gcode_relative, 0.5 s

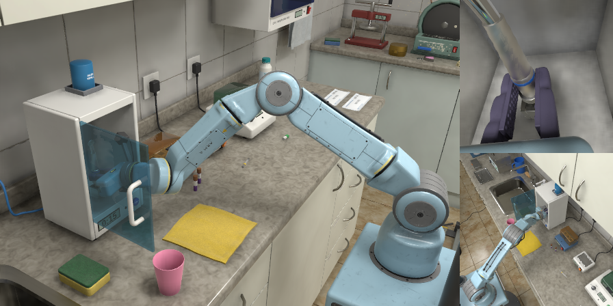R 777 289 129, 97 13 -21, 13 -99 1, 18. Base. Camera -1 979 724, 44 -76 -47, -86 -51 3

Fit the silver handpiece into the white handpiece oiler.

G91 G1 X0.1 Y-0.1 Z-9.6 A0.0 B0.0 C0.0 S9.2
